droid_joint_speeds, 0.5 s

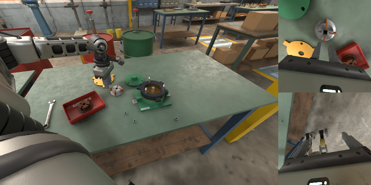R joints 118 58 -95 122 -67 98 -115, 342 -215 1067, 0 0 -100, 0 -100 0, 110. L joints 99 80 -108 98 -90 81 -50, 399 441 899, 0 0 -100, -93 -37 0, 25. Torso joints 394. Base. Head 34 43. Camera 109 46 1272, 61 41 -68, 56 -83 0

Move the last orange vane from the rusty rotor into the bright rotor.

[0.00, 0.00, 0.00, 0.00, 0.00, 0.00, 0.00, 0.00, -0.06, 0.50, 0.13, 0.43, -0.12, 0.10, -1.81, 0.84, 0.000, 0.000, 0.000, 0.000, 0.00, 0.00]
